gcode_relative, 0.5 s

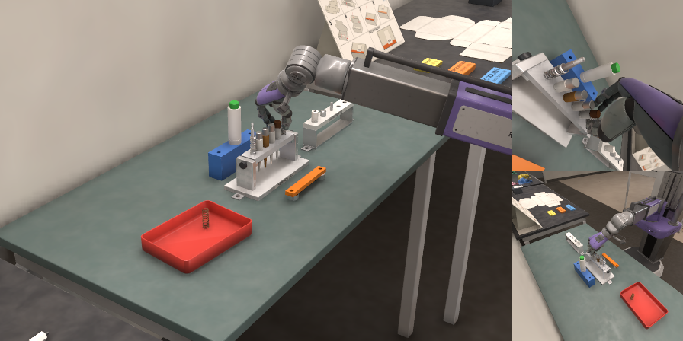R 770 198 132, 4 -42 -91, 99 11 0, 27, tips 15 26 122, 23 68 123, 6 69 123, -8 31 79, -18 32 70. Base. Camera -222 1408 824, 58 -67 -47, -75 -66 0

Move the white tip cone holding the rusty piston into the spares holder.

G91 G1 X0.1 Y0.1 Z-10.6 A-0.1 B-0.1 C0.0 S23.4
M100 (thumb) 0.0 4.0 -0.1
M100 (index) 0.0 -2.4 0.0
M100 (middle) 1.0 -3.6 0.1
